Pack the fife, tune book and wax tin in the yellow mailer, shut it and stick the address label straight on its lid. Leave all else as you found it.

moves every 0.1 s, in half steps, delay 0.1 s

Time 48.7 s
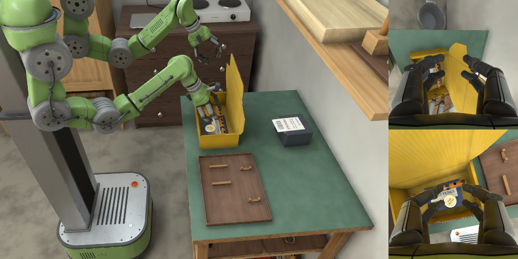C544 R523693477551586503482514403032t518476646i518524646m482525646r482475646e428662437 L522666540550587504586450507034t518525647i518475647m482475647r482525646e427654527

R500466462516534507500t500498501i500503501m500502501r500498501
R502466462516534507500
R500468462516532507500r500498501e510482494 Le502502500
R500466462516532507500
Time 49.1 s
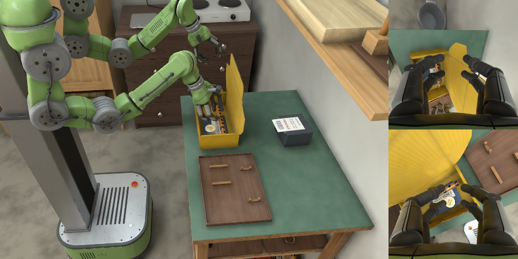C544 R523687469547588502458524412030t518477646i518523646m482523646r482477646e429660436 L522666540550587504586450507034t518525647i518475647m482475647r482525646e427654527

R498468462518534507500
R498470462518534507500
R500468464516532507500
R502468466516532507500
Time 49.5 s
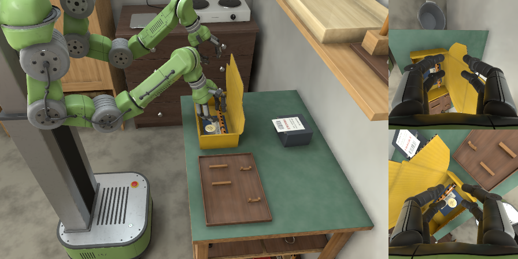C544 R523680462543590503438532429031t518476647i518524647m482524647r482476647e431657434 L522666540550587504586450507034t518525647i518475647m482475647r482525646e427654527

R507470472516532509500
R511472479519532511500 Li500501500m500501500
R517474485519530513500 L500498500t500496499i500506499m500506499r500494499
R519474489519530513500 L504498500498500502500t500498500i500501500m500501500r500499500
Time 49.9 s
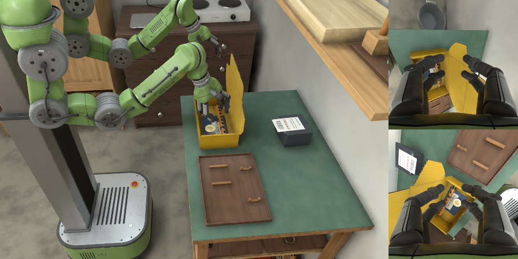C544 R524674456538592505421536449031t518476647i518524647m482524647r482476647e435654433 L522666540550586504586450507034t518525647i518475647m482475647r482525646e427654527

R520474491519530513500 L512498499496502504500
R520474491519530513500 L518498501494502508500
R522474493519528513500 L526498503493502510500
R528476495519526511500 L530496502493502510500
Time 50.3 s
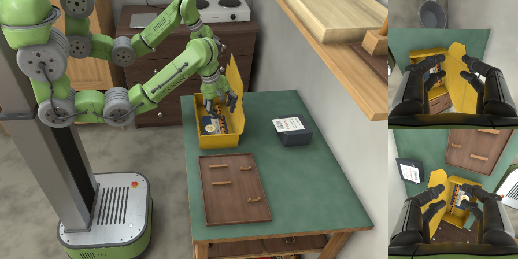C544 R529669454531595510409533473031t518476647i518524647m482524647r482476647e444648433 L524666540547588502588453507030t518523646i518477647m482477647r482523646e431652528

R544482502514522509500 L532498502493502512500
R560488507510516505500 L532498500493502512500
R565494513 L532498502493504510500
R561496515502502500500 L532498502493504510500
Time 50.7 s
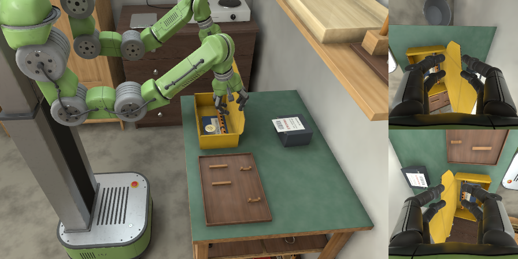C544 R538666454526595516404528491031t518476647i518524647m482524647r482476647e455643433 L531666540539592496592462508031t518524646i518477647m482477647r482524646e441646530

R539498512 L530498502493502512500
R516498505 L528496501493502510500
L520496501494502506500
L512496499496502504500
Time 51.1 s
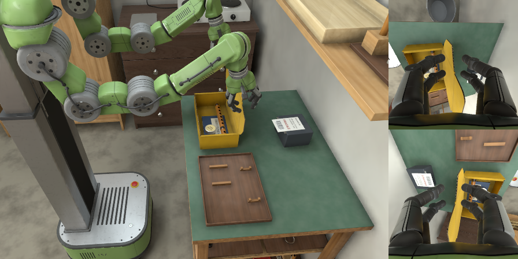C544 R547666457525595516404527492031t518476647i518524647m482524647r482476647e462639434 L538666541530595490595470508031t518524646i518477647m482477647r482524646e450639533

L504496500498500502500
hold
hold
R498506500 L500506500
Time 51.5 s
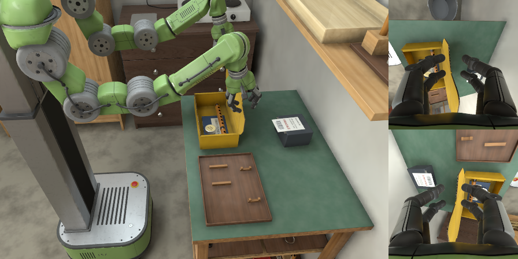C544 R547666457526595516404528492031t518476647i518524647m482524647r482476647e462640434 L540665541528595488596473508031t518524646i518477647m482477647r482524646e453637534

R498514500 L502516500
R496528502 L502530498500502500500
R498538502 L502538498
R498544500500502500500 L500544500
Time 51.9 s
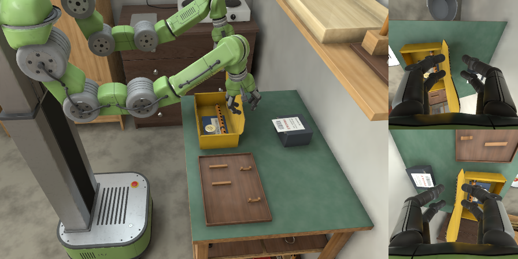C544 R547669457526595516404528492031t518476647i518524647m482524647r482476647e461641434 L540669541528595488596473508031t518524646i518477647m482477647r482524646e453639534

R498544498 L498542500
R498534498 L496534500
R498522498 L496520498
L498510498
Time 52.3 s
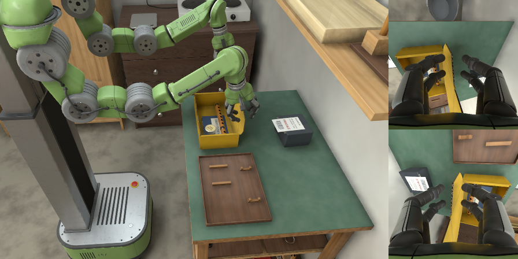C544 R547678457526595516404527493031t518476647i518524647m482524647r482476647e460646434 L541678541528595488596473507031t518524646i518477647m482477647r482524646e452643533

R496502500
R498498500
Rt500503500i500497500m500497500r500503500 Lt500497500i500503500m500503500r500498500
Rt500505500i500495500m500495500r500505500 Lt500495500i500505500m500505500r500495500
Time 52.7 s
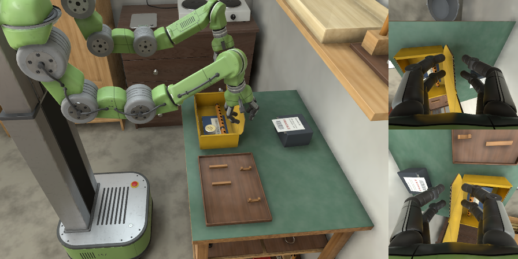C544 R547679457526595516404528493031t518476647i518524647m482524647r482476647e459647434 L541679541528595488596473507031t518524646i518477647m482477647r482524646e451644533

Rt500505500m500495500r500505500 Lt500495500i500505500m500505500
Rt500505500i500495500m500495500r500505500 Lt500495500i500505500m500505500r500495500
Rt500505500i500495500m500495500r500505500 Lt500495500i500505500m500505500r500495500
Rt500505500i500495500m500495500r500505500 Lt500495500i500505500m500505500r500495500
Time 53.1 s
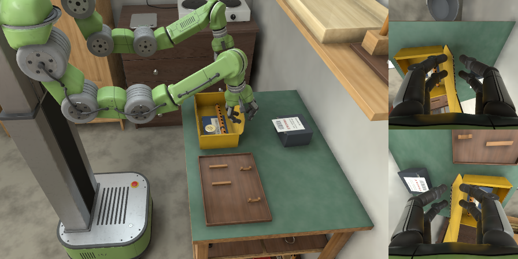C544 R547679457526595516404528493021t518482647i518519647m482519647r482481647e459647434 L541679541528595488596473507020t518518646i518482647m482482647r482519646e451644533

Rt500505500i500495500m500495500r500505500 Lt500495500i500505500m500505500r500495500
Rt500505500i500495500m500495500r500505500 Lt500495500i500505500m500505500r500495500
Rt500505500i500495500m500495500r500505500 Lt500495500i500505500m500505500r500495500
Rt500505500i500495500m500495500r500505500 Lt500495500i500505500m500505500r500495500
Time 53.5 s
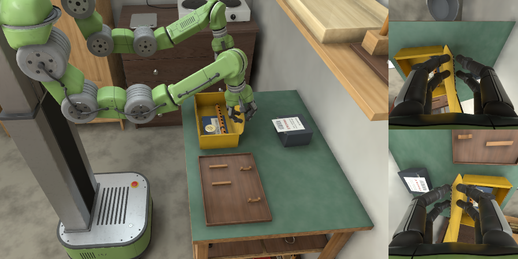C544 R547679457526595516404528493008t518489647i518513647m482513647r482487647e459647434 L541679541528595488596473507008t518511646i518487647m482488647r482513646e451644533

Rt500505500i500495500m500495500r500505500 Lt500495500i500506500m500505500r500495500
Rt500501500i500495500m500495500r500506500 Lt500498500i500501500m500506500r500495500
Rt500504498i500494497m500495498r500506497 Li500503499m500502499r500499500
Rt500512494i500483491m500485492r500516491 Lt500491496i500514494m500513494r500489495
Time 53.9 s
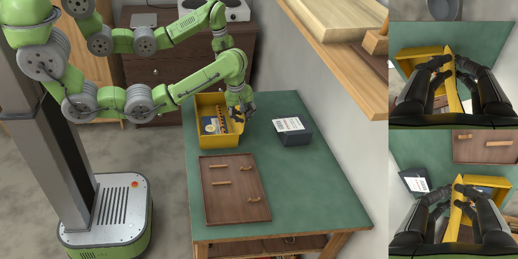C544 R547679457526595516404528493001t518492647i518509648m482508647r482491648e459647434 L541679541528595488596473507001t518507647i518490648m482491648r482508647e451644533

Rt500519489i500474484m500476485r500526484 Lt500484491i500524487m500523487r500478488
Rt500520488i500472483m500474484r500528483 L498498500t500479488i500530482m500529482r500472483
Ri500473484
Rt500519489 Lt500481489m500527484
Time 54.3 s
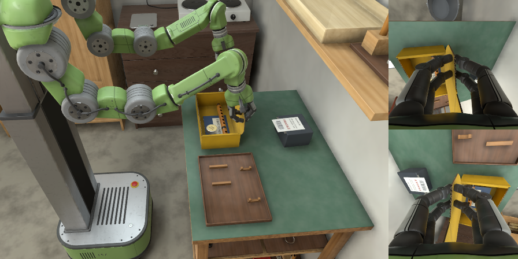C544 R547679457526595516404527493000t518494646i518507646m482506645r482493646e459647434 L541679541528595488596473507000t518506646i518492646m482494646r482507646e451644533

Li500528484
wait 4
L498496498
hold
hold
hold
R492498498502506500500 L492496498498494498500
R486500499504514500500 L486498499496486498500
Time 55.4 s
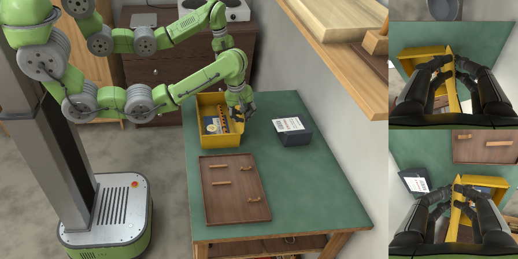C544 R547679457526595516404527493000t518494646i518507646m482506645r482493646e459647434 L541679541528595488596473507000t518506646i518492646m482494646r482507646e451644533

R480500499506524500500 L478498497492476498500
R474500497508532500500 L474500497490468499500
R472502499510536499500 L472500495488462499500
R472504499512538501500 L474502493488462499500
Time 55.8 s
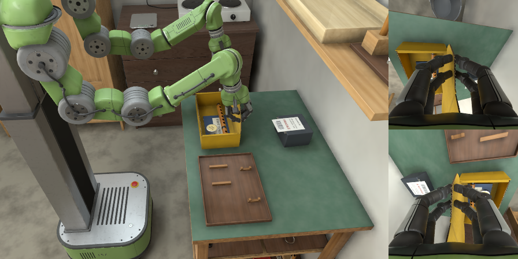C544 R543679457529594515405528512000t518494646i518507646m482506646r482493646e454651434 L537679540531594489592473527000t518506646i518493646m482493646r482506646e446649532

R474504501512538501500 L474502493488462499500
R474504501512538501500 L476504491488462499500
R474504503512538501500 L476504491488462499500
R474506503514538501500 L478504491486462499500
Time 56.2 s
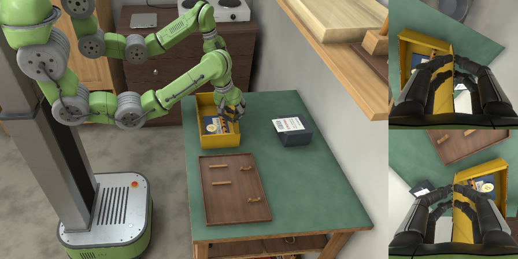C544 R539680457533593514410526536000t518494646i518507646m482507646r482494646e450654434 L532680539535593491583474550000t518506646i518493646m482493647r482506646e441652531

R478506505514538501500 L479504489486462501500
R480506507512538501500r500525485 L481504489488462501500
R480506507512538501500 L481504489488462499500
R480506509512538501500 L483504489488462499500
